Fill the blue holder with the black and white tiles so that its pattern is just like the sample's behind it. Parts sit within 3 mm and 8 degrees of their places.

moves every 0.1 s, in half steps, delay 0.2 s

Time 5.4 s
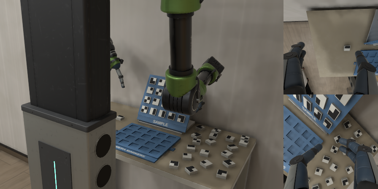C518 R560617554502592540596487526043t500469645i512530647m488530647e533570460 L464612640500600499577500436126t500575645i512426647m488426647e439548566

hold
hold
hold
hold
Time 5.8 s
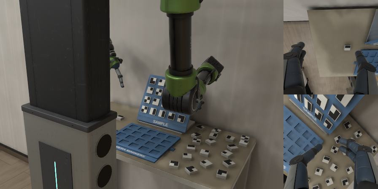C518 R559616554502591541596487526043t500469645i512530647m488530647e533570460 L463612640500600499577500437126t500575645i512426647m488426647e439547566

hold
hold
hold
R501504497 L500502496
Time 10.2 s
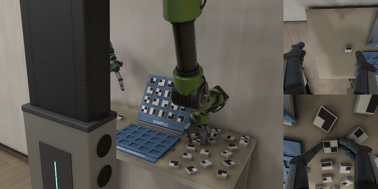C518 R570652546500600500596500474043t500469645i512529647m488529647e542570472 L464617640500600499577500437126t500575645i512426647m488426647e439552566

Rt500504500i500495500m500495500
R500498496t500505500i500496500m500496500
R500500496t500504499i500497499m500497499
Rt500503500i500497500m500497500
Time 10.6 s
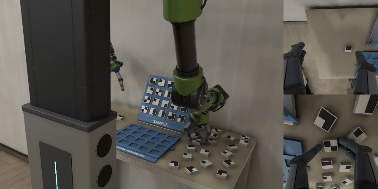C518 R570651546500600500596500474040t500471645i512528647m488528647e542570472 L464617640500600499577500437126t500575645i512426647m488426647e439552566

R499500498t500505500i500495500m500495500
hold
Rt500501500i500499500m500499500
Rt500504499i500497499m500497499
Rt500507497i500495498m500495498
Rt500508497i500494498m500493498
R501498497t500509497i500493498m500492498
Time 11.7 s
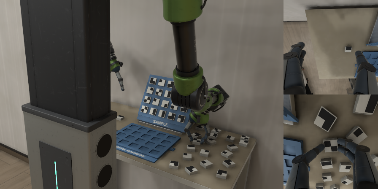C518 R570651546500600500596500474031t500476645i512524646m488525646e542570471 L464617640500600499577500437126t500575645i512426647m488426647e439552566

R480452498500492500500
R454454498500482500500
R415466499500468500500
R381478500500456500500
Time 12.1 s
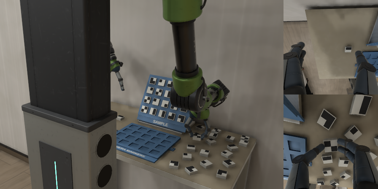C518 R569644546500600500597500475031t500476645i512524646m488524646e541571470 L464617640500600499577500437126t500575645i512426647m488426647e439552566

R356490502501446502500
R345496502499442503500
R340498501499438503500
R340500500498438501500
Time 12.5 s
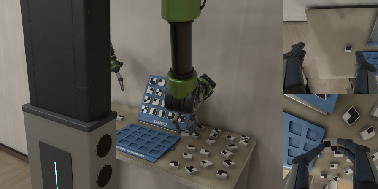C518 R552640547501600500600499497031t500476645i512524646m488524646e535573467 L464617640500600499577500437126t500575645i512426647m488426647e439552566

R338500500501436502500
R338500500501436502500
R338498500501438502500
R338500500501438502500
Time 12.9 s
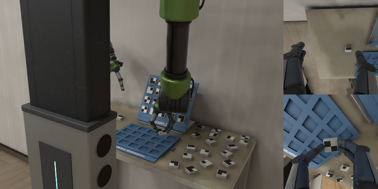C518 R528640547501600500596499528031t500476645i512524646m488524646e528573468 L464617640500600499577500437126t500575645i512426647m488426647e439551566

R340500501501440502500
R343502502499442503500
R358508503499450503500
R381514500499458503500
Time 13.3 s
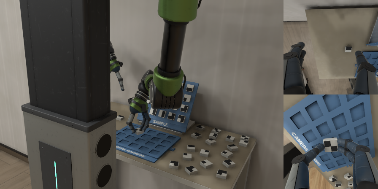C518 R498640548501600500577499564031t500476645i512524646m488524646e521571474 L464617640500600499577500437126t500575645i512426647m488426647e439551566

R417520498501470502500
R451520497501482502500
R480514498
R495508498
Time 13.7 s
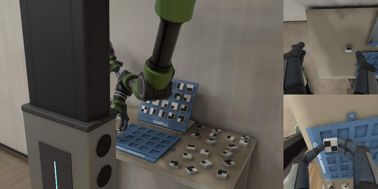C518 R476642548500600500557500582031t500476645i512524646m488524646e512567482 L464617640500600499577500437126t500575645i512426647m488426647e439552566

R499502498
hold
hold
R498508496
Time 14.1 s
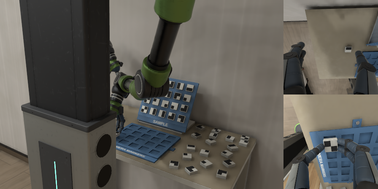C518 R474645548500600500554500584031t500476645i512524646m488524646e511566484 L464617640500600499577500437126t500575645i512426647m488426647e439552566

R498516494502502499500
R500520494
R500518496
R500514496
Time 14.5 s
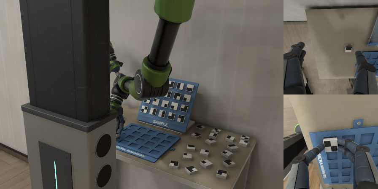C518 R473646548500600500555500584031t500476645i512524646m488524646e511566484 L464617640500600499577500437126t500575645i512426647m488426647e439552566

R501512497t500506499i500494499m500494499
Rt500502500i500498500m500498500
Rt500499500i500501500m500501500
Rt500498500i500502500m500502500
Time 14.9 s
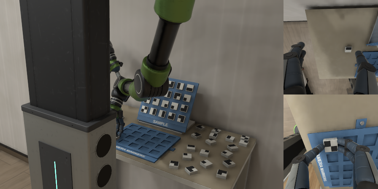C518 R473649548500600500555500583032t500476645i512524646m488524647e511566484 L464617640500600499577500437126t500575645i512426647m488426647e439552566

Ri500503500m500503500
Ri500502500m500502500
hold
hold
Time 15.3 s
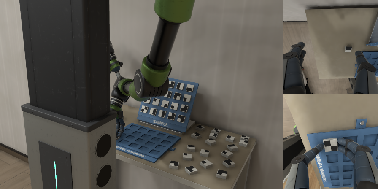C518 R473649548500600500555500583036t500473645i512527647m488527647e511566485 L464617640500600499577500437126t500575645i512426647m488426647e439552566

R500490496
R500480496
R499464498t500499500
R503454497
R518448490508494503500t500498500
R541452479518486508500t500497500i500502500m500502500
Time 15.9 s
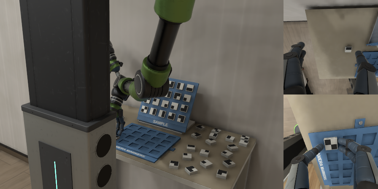C518 R473647548500600501555500583037t500473645i512527647m488527647e511566484 L464617640500600499577500437126t500575645i512426647m488426647e439552566

R577462466534474510500t500497500
R607472451545464509500
R630480442549458503500
R640486435548456495500
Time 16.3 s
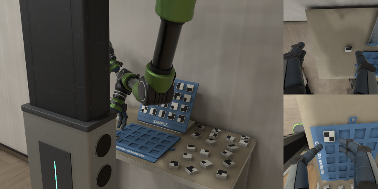C518 R478639546496600509550494587041t500470645i512529647m488529647e516571474 L464617640500600499577499437126t500575645i512426647m488426647e439552566

R643490436539460484500
R643494438529462477500
R642496441518468471500
R644500440508470468500
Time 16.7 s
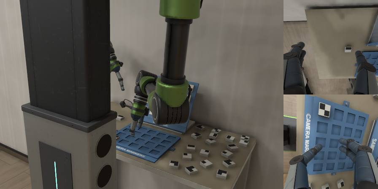C518 R501636537491594534528470591043t500469645i512529647m488529647e524576448 L464617640500600499577500437126t500575645i512426647m488426647e439551566

R644500440502476464500
R644500440498478464500
R645502442492480466500
R645502442487480469500
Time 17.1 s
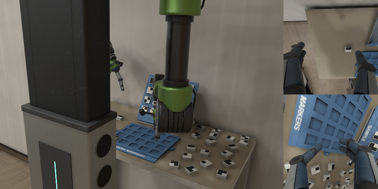C518 R525635527499591541505460591043t500469645i512529647m488529647e525575434 L464617640500600499577500437126t500575645i512426647m488426647e439551566

R645504442480482472500
R645504442475482476500
R646504444468482481500
R646506444465480489500
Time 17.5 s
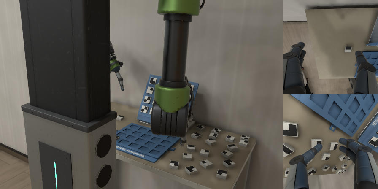C518 R549636518510593536488465593043t500469645i512529647m488529647e521575430 L464617640500600499577500437126t500575645i512426647m488426647e439551566

R646510446460476502500
R645518446456474514500
R632526452460474519500
R609532459468476518500
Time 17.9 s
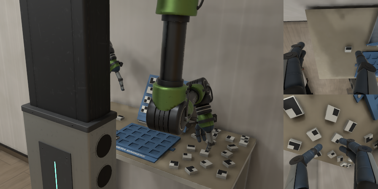C518 R573637508513597520475484595043t500469645i512529647m488529647e521576438 L464617640500600499577500437126t500575645i512426647m488426647e439551566

R574532469481484512500
R542530480489490505500
R517520489
hold
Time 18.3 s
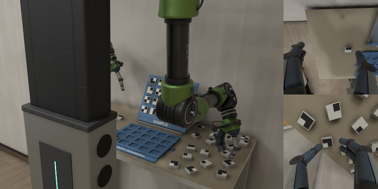C518 R592642501500600502463499593043t500469645i512529647m488529647e530576451 L464617640500600499577500437126t500575645i512426647m488426647e439551566

hold
hold
hold
hold
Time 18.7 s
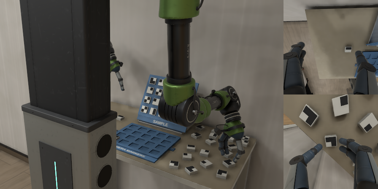C518 R594644500500600500461500592043t500469645i512529647m488529647e531575452 L464617640500600499577500437126t500575645i512426647m488426647e439552566

R502518499501498502500
R500534500503498501500
R500542500
R500536500t500504500i500495500m500495500
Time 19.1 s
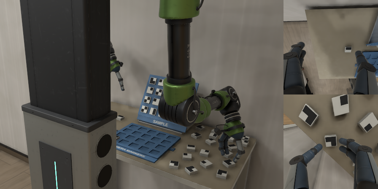C518 R594645500500600500461501592043t500469645i512529647m488529647e531575452 L464617640500600499577500437126t500575645i512426647m488426647e439551566

R500522500t500510500
Rt500507500i500495500m500495500
Rt500505500i500495500m500495500
Rt500501499i500498499m500498499
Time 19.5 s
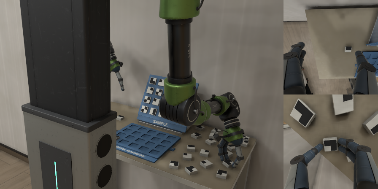C518 R594651501500600500460500592036t500473645i512526647m488526647e532575453 L464617640500600499577500437126t500575645i512426647m488426647e439551566

Rt500505499i500496499m500496499
Rt500508497i500494498m500494498
Rt500509497i500493498m500493498
hold
Rt500508498
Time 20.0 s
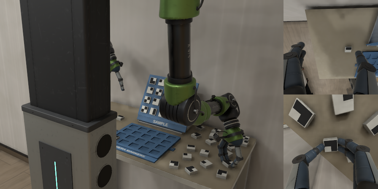C518 R594651501500600500460500592032t500476645i512525647m488525647e532575453 L464617640500600499577500437126t500575645i512426647m488426647e439551566

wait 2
R501496497
R501486497
R499470498500498500500
R490452502500490500500
R475442508500478500500
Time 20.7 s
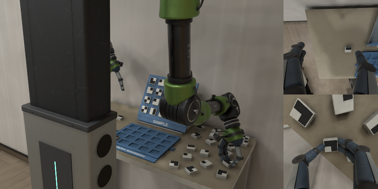C518 R594650501500600500460500592031t500476645i512525646m488525646e532575453 L464617640500600499577500437126t500575645i512426647m488426647e439551566

R444448521500454500500
R416464533500428500500
R394480542500408500500
R387492545500398500500
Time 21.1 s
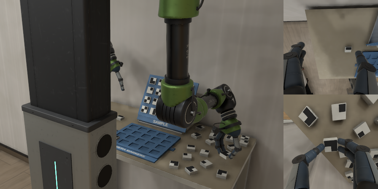C518 R589642503500600500446500584031t500476645i512525646m488525646e529576450 L464617640500600499577500437126t500575645i512426647m488426647e439551566

R386496548501396502500
R386500548501394502500
R387500547501394502500
R387500547501394502500
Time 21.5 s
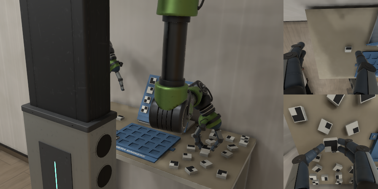C518 R570640511500600499408500540031t500476645i512525646m488525646e523576439 L464617640500600499577500437126t500575645i512426647m488426647e439551566

R387500547501394502500
R387500547501394502500
R386502548503394503500
R387504547503396503500
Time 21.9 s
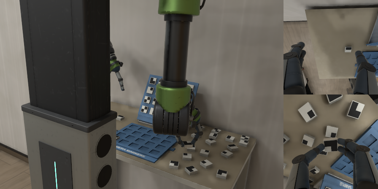C518 R551640519500600498402500480031t500476645i512525646m488525646e523575432 L464617640500600499577500437126t500575645i512426647m488426647e439551566

R398510542503406503500
R413516536501420502500
R437522526501444502500
R461524516502466504500
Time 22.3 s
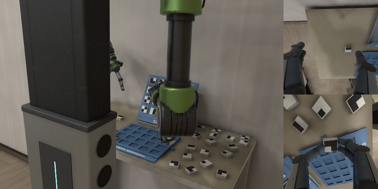C518 R533641527501600499430500429031t500476645i512525646m488525646e526575429 L464617640500600499577500437126t500575645i512426647m488426647e439551566

R481518506502484504500
hold
hold
hold
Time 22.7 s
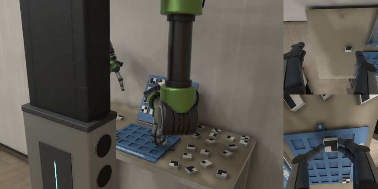C518 R526645530500600499446499416031t500476645i512525646m488525646e526575431 L464617640500600499577500437126t500575645i512426647m488426647e439551566

hold
R499508498
R499518498502502499500
R499522498
R501520497
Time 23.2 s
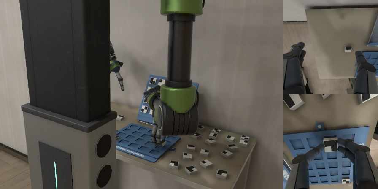C518 R526645530500600499446499416031t500476645i512525646m488525646e526575431 L464617640500600499577500437126t500575645i512426647m488426647e439551566

R501514497
R501510497t500506499i500495499m500495499
R499506498t500502500i500498500m500498500
Rt500499500i500501500m500501500
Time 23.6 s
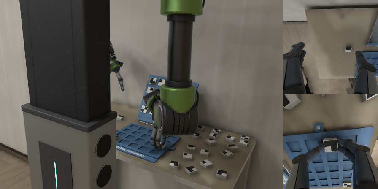C518 R526649530500600500445500416031t500476645i512525646m488525646e527575431 L464617640500600499577500437126t500575645i512426647m488426647e439551566

Rt500498500i500502500m500502500
Ri500503500m500503500
hold
Rt500499500
hold
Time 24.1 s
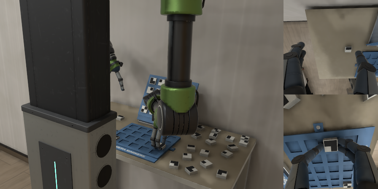C518 R526649530500600500445500416035t500474645i512526646m488526646e526575431 L464617640500600499577500437126t500575645i512426647m488426647e439551566

hold
R501492497t500499499
R501482497i500502500m500502500
R501466497t500499500i500501500m500501500
R504454500
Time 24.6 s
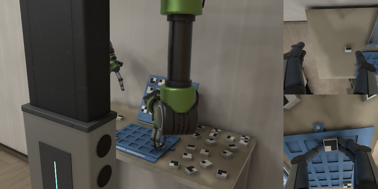C518 R526649530500600500445500416037t500473645i512527647m488527647e527575431 L464617640500600499577500437126t500575645i512426647m488426647e439551566

R520456511500506500500t500499501
R544464527500512500500t500497501i500502500m500502500
R575478549500522500500
R602488568500528500500t500498500i500501500
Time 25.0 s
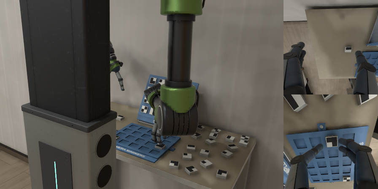C518 R528642531500600500444500417039t500471645i512528647m488528647e526575430 L464617640500600499577500437126t500575645i512426647m488426647e439551566

R620494580502530499500
R629498585502530499500
R631498586502528499500
R630500584501526497500
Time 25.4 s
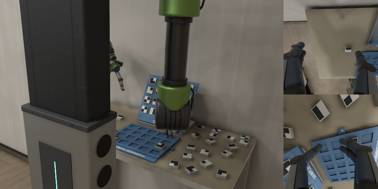C518 R544640542499600500432500427043t500469645i512530647m488530647e525576441 L464617640500600499577500437126t500575645i512426647m488426647e439551566

R618506575501522497500
R600514563501516497500
R570520543502510499500
R541522526502506499500
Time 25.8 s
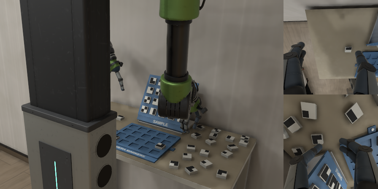C518 R565641556499600500422500437043t500469645i512530647m488530647e529575460 L464617640500600499577500437126t500575645i512426647m488426647e439551566

R519516509
hold
hold
hold
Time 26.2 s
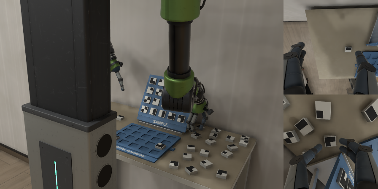C518 R573645561500600500420500440043t500469645i512530647m488530647e533572469 L464617640500600499577500437126t500575645i512426647m488426647e439552566

hold
R500514500497500499500
R500530500
R500538500
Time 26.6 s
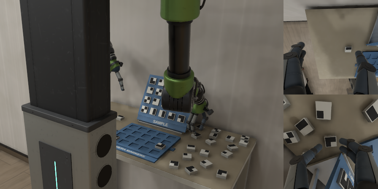C518 R573645561500600501420500440043t500469645i512530647m488530647e533572469 L464617640500600499577500437126t500575645i512426647m488426647e439552566

R499534498t500504500i500496500m500496500
R499522498t500508500i500493500m500493500
Rt500504499i500497499m500497499
Rt500502500i500498500m500498500
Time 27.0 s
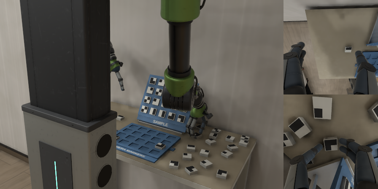C518 R573651562500600499420500440040t500471645i512528647m488528647e533572471 L464617640500600499577500437126t500575645i512426647m488426647e439552566

hold
Rt500504500i500497500m500497500
Rt500508498i500494499m500494499
Rt500509497i500493498m500493498
R501496497
R501484497t500508498i500493498m500493498
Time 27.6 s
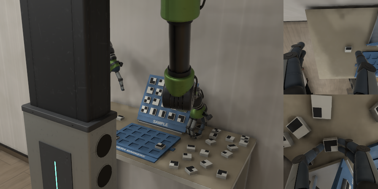C518 R573651562500600499420500440033t500475645i512525646m488525646e533572472 L464617640500600499577500437126t500575645i512426647m488426647e439552566

R500470496500502500500
R490458482500506500500
R478454468500514500500
R447456455500534500500
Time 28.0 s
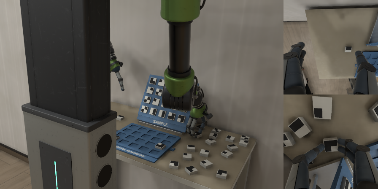C518 R573650562500600499420500440031t500476645i512524646m488525646e533572471 L464617640500600499577500437126t500575645i512426647m488426647e439552566

R415462453500552500500
R387476467500570500500
R370488489500580500500
R364496516500586500500
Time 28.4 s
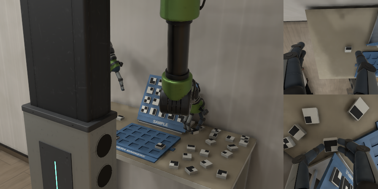C518 R568643557500600500413500450031t500476645i512524646m488525646e529574464 L464617640500600499577500437126t500575645i512426647m488426647e439552566

R363498535498586501500
R366500547498586501500
R370502552498584501500
R384506548499576503500
